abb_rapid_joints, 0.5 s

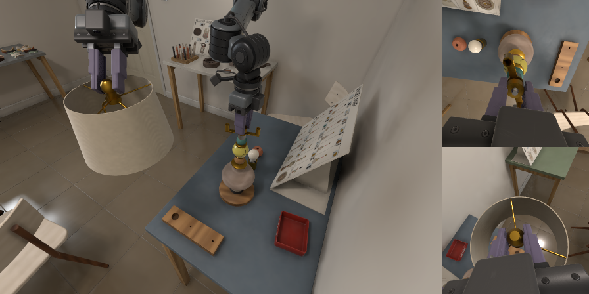R joints 44 0 -19 69 -10 -65 23, 774 -98 1261, 72 9 -69, 14 -99 1, 26. L joints 49 -13 -3 37 63 -83 8, 630 168 1071, 0 0 -100, 87 -50 0, 26. Torso joints 689. Base. Camera 1105 139 1428, -73 -6 -68, -8 100 0
T_ROB_R: MoveAbsJ [44.1,0.0,-19.0,68.8,-10.5,-64.6,22.7], vmax, fine, tool0;
T_ROB_R: g_MoveTo 26.0;
T_ROB_L: MoveAbsJ [48.7,-13.0,-2.5,37.1,63.5,-82.7,8.2], vmax, fine, tool0;
T_ROB_L: g_MoveTo 26.3;
Set_torso [688.6];
Set_base [0.0,0.0,0.0];

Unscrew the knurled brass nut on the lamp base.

T_ROB_R: MoveAbsJ [44.1,0.0,-19.0,68.9,-10.5,-64.7,22.7], vmax, fine, tool0;
T_ROB_R: g_MoveTo 15.0;
T_ROB_L: MoveAbsJ [52.2,-15.2,4.6,32.7,69.9,-76.5,29.9], vmax, fine, tool0;
T_ROB_L: g_MoveTo 11.6;
Set_base [0.0,0.2,0.0];
